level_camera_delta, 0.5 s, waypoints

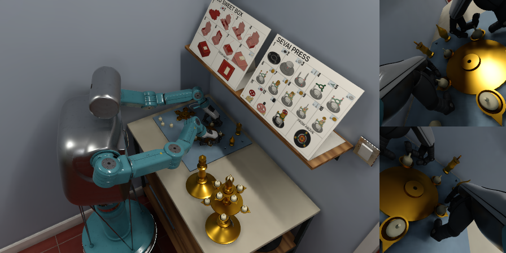R 105 1335 1188, 0 100 0, 98 0 19, 30, tips 16 16 107, 16 79 107, 6 43 74. L 124 1337 1344, 0 100 0, -90 0 43, 30, tips 15 -16 107, 16 -78 107, 6 -43 74. Base. Camera 1347, 0 71 71, 100 1 0

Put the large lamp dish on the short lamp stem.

R500506500499499500498t500502499i500498500m500500500 L500504500500500500498t500498499i500502500m500500500 B500500500
